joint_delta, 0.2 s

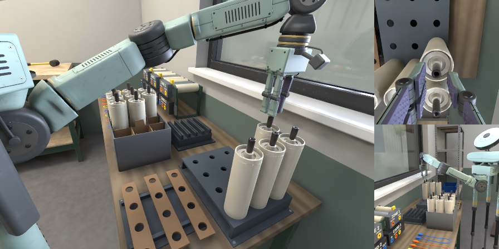R joints 32 116 88 58 68 106 47, 489 -545 246, 0 0 -100, 64 -77 0, 28. Torso joints 605. Base. Camera -2 -407 403, 88 18 -44, 22 -97 5

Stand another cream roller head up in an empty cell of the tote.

R495496500510501494496500 B500500500
